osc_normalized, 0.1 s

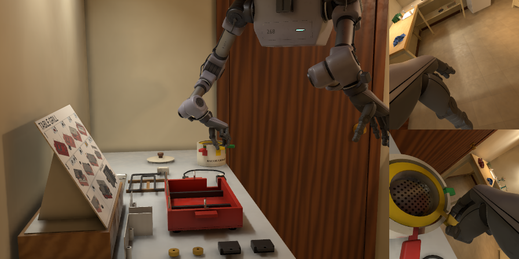R 99 -288 958, 12 24 -96, -86 51 2, 16, tips 15 31 124, 22 61 126, 5 62 125, -12 43 56, -28 40 51. L 562 423 1120, 24 2 -97, 72 -67 17, 96, tips 15 12 123, 26 -105 124, 5 -106 125, -16 -106 122, -40 -102 103. Base. Camera 1795 610 1334, -84 -52 -15, -52 85 -1

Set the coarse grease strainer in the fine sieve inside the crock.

[-0.001, -0.001, -0.005, 0.000, 0.000, 0.000, 0.98, 0.000, 0.000, 0.000, 0.000, 0.000, 0.000, 0.000, 0.000, 0.000, 0.000, 0.000, 0.000, 0.000, 0.000, 0.000, 0.000, 0.000, 0.000, 0.000, 0.000, 0.000, -1.00, 0.000, 0.000, 0.000, 0.000, 0.000, 0.000, 0.000, 0.000, 0.000, 0.000, 0.000, 0.000, 0.000, 0.000, 0.000, 0.000, 0.000, 0.000]
